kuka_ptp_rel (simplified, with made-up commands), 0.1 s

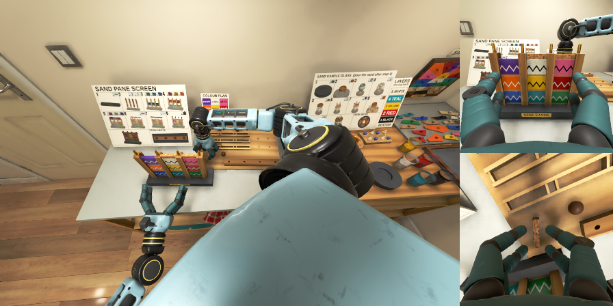R joints 36 53 -53 95 -120 83 15, 459 -294 50, 1 1 -100, -95 -33 -1, 28, tips 18 -22 131, 19 21 131, -19 22 131, -19 -22 131. L joints 20 37 -80 106 77 32 42, 398 -54 149, 65 -75 9, -75 -66 0, 110, tips 19 63 131, 19 -63 131, -19 -63 131, -19 63 131. Torso joints 770. Base. Head -49 55. Camera 101 -55 659, 37 -43 -82, -75 -66 0

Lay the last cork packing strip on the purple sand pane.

R: GRIP(27.9)
L: GRIP(109.6)
